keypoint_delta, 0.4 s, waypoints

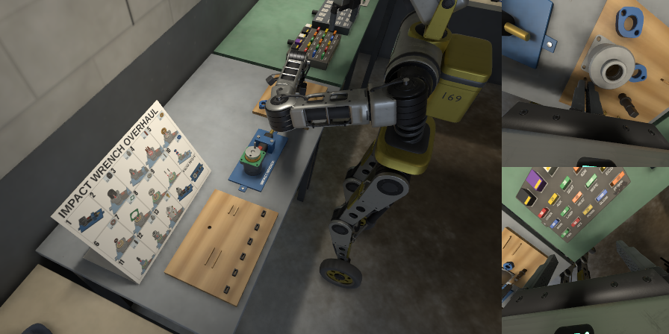R 375 722 1320, 0 100 0, 81 0 58, 110. L 149 856 951, 0 100 1, 16 -1 99, 5. Base. Camera 911, 0 79 62, 100 0 0

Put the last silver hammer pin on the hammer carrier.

R500500500 L500422500499499495500499505 B500500500
